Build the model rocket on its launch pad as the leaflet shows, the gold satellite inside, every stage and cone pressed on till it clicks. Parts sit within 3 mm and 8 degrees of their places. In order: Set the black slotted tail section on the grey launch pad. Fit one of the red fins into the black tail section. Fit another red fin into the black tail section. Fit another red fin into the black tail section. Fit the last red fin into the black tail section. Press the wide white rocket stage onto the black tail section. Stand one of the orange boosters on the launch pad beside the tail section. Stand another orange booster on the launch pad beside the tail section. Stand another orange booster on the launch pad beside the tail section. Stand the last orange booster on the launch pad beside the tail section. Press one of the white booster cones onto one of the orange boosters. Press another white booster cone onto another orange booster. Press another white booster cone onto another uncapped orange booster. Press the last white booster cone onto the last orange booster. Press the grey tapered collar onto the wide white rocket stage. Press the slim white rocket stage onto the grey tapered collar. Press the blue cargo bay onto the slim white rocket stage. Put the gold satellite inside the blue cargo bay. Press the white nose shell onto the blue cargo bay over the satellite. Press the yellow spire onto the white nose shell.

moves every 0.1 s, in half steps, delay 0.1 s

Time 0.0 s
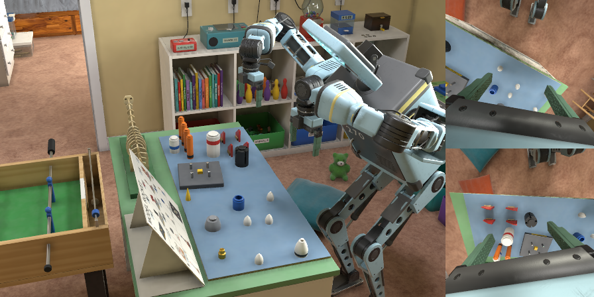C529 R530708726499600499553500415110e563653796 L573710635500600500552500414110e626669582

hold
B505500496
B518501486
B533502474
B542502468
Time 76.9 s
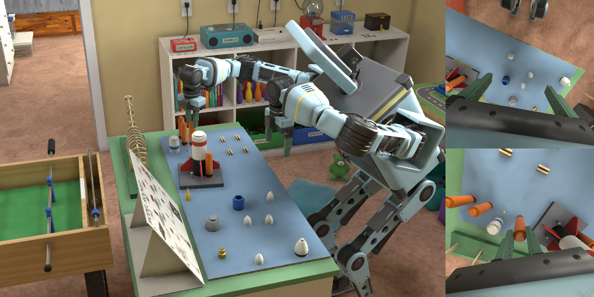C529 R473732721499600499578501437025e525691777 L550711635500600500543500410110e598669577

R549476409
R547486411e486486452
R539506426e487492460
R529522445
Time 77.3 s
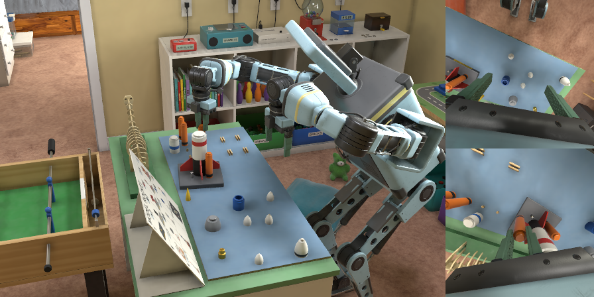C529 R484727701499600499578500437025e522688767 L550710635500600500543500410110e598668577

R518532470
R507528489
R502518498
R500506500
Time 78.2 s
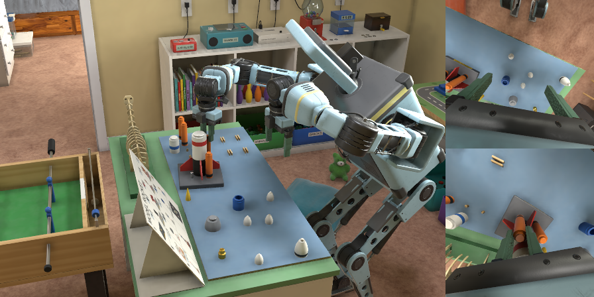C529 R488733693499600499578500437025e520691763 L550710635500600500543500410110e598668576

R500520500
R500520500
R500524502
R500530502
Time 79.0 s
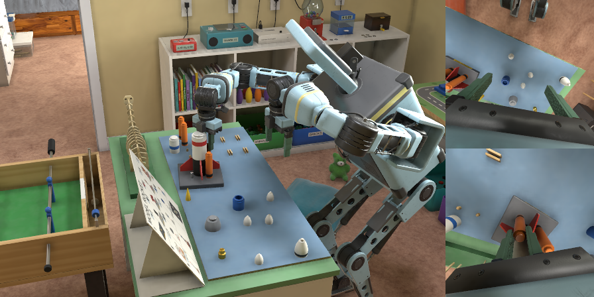C529 R488743693499600499578500437025e520695764 L550710635500600500543500410110e598668576

hold
hold
R500504500500498500518
hold
hold
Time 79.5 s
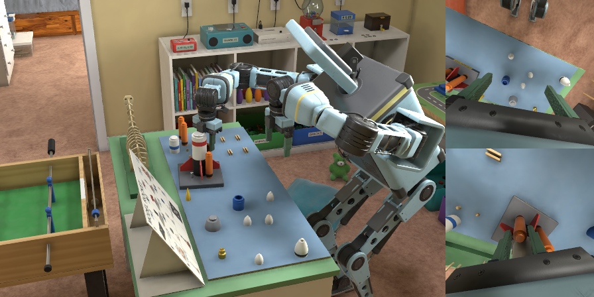C529 R488744693499600499578500438041e520695764 L550711635500600500543500410110e598668576

hold
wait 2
R500478500
R498456504500498500500e502476500
R489452521500486500500e503474506
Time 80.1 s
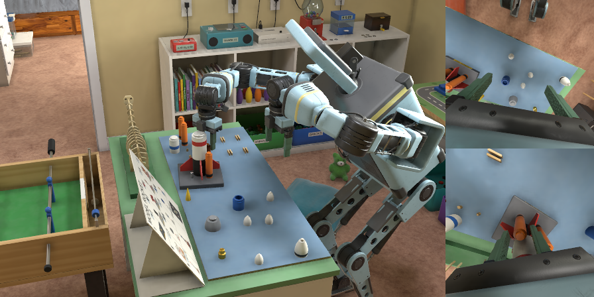C529 R488740693499600499578500438043e520695764 L550711635500600500543500410110e598668576

R479462544502470500500e508484521
R466476570500452498500e513496540
R455488589500438498500e517498546
R454500597500432500500
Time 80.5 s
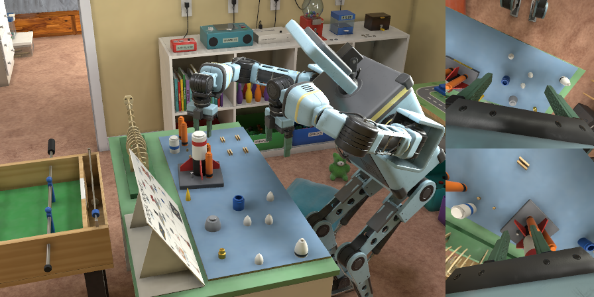C529 R482733705500600499592500462043e522691769 L550711635500600500543500410110e598669576

R454502597500430500500
R452506599502430500500
R452504597500430500500
R452504597500430500500
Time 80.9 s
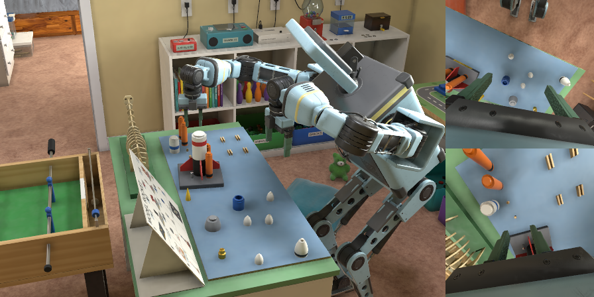C529 R471734726499600500599501513043e526693779 L550711635500600500543500410110e598668576

R455506595500432500500
R460514586500440502500e508502517
R466520570500448502500e505502511
R477524544500466502500e503506506
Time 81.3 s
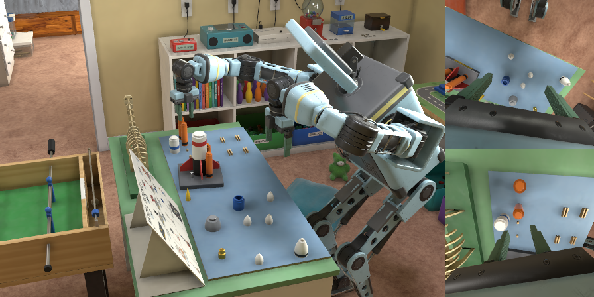C529 R462736746499600499582501557043e528694783 L550711635500600500543500410110e598668576

R489524521502484500500e502508502
R497514508502494500500e502502502
R498504500
hold
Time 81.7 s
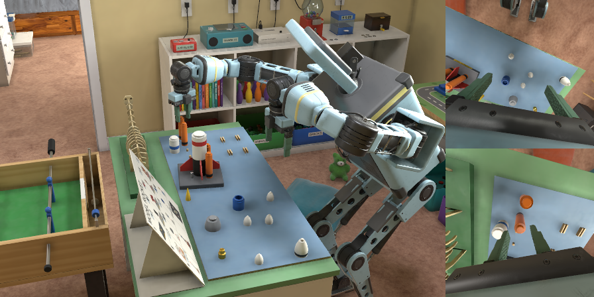C529 R459740750499600500574501567043e529695784 L550711635500600500543500410110e598668576

hold
hold
R500518500
R500536500
R500538500
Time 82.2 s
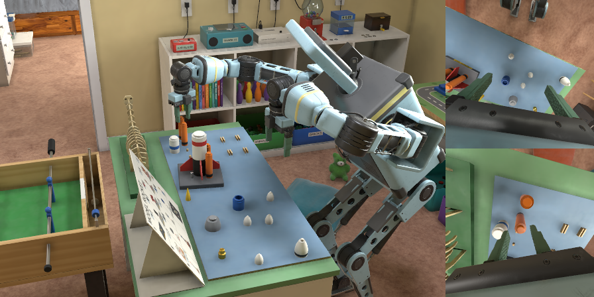C529 R459741750499600500575501567043e528695784 L550710635500600500543500410110e598668576

R502528500
R502516500
R500508500
hold
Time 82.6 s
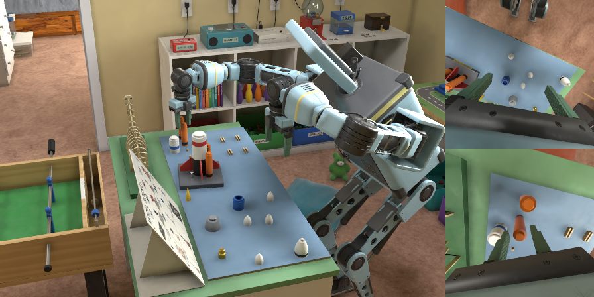C529 R459748750499600500575501567043e529698785 L550710635500600500543500410110e598668576

hold
R500500500500500502460
R500500500500500502460
R500500500500500500460
